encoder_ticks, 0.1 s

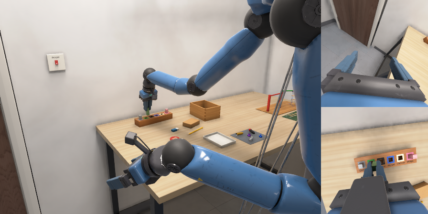R joints 33 39 60 -8 -81 10, 609 -587 98, 19 -27 -94, -68 -73 8, 14. L joints -1 -21 129 25 -56 159, 466 132 142, 76 -36 -54, -36 -93 12, 94. Torso joints 651. Base. Camera 224 672 530, 22 -92 -31, -97 -23 -2
2418,2494,2726,1963,1128,2160,14,2037,1804,3516,2334,1415,3860,94,651,0,0,2048

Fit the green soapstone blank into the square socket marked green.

2402,2495,2708,1950,1148,2177,8,2036,1804,3516,2333,1415,3861,94,651,0,0,2048
